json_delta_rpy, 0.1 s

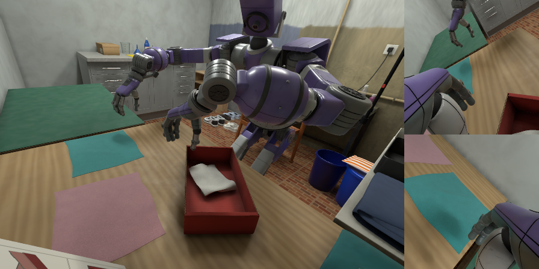R 580 -255 88, -1 -1 -100, 94 35 -1, 57, tips 15 11 125, 21 83 125, 4 83 126, -13 83 122. L 545 163 137, -1 -4 -100, -24 97 -3, 56, tips 15 -11 124, 21 -82 125, 4 -82 125, -12 -83 121. Base. Camera 793 562 406, -55 -70 -46, -81 58 8

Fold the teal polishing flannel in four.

{"right": {"position": {"x": 6.8, "y": 2.2, "z": -0.4}, "rotation": {"roll": 0.1, "pitch": -0.2, "yaw": -0.9}}, "left": {"position": {"x": 5.2, "y": -6.7, "z": 1.3}, "rotation": {"roll": 0.3, "pitch": 0.0, "yaw": 3.4}}}
